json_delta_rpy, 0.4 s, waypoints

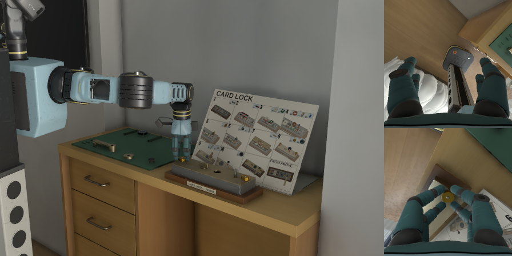R 291 -477 75, 0 0 -100, 94 35 0, 9, tips 19 -13 131, 19 12 131, -19 12 131, -19 -12 131. L 299 301 257, 0 0 -100, 39 -92 0, 112, tips 19 66 131, 19 -66 131, -19 -66 131, -19 66 131. Base. Camera -1067 -1218 613, 85 44 -27, 46 -89 0

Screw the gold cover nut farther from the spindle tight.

{"right": {"position": {"x": 0.3, "y": 1.1, "z": 21.7}, "rotation": {"roll": 0.0, "pitch": 0.0, "yaw": 5.5}, "thumb": {"thumb_x": 0.0, "thumb_y": 0.3, "thumb_z": 0.2}, "index": {"index_x": 0.0, "index_y": -0.6, "index_z": -0.2}, "middle": {"middle_x": 0.0, "middle_y": 0.2, "middle_z": 0.0}, "ring": {"ring_x": 0.0, "ring_y": 0.1, "ring_z": -0.2}}, "left": {"position": {"x": 0.2, "y": 0.1, "z": -0.1}}, "base": {"forward": 0.0, "left": -0.1, "turn_left": 0.0}}
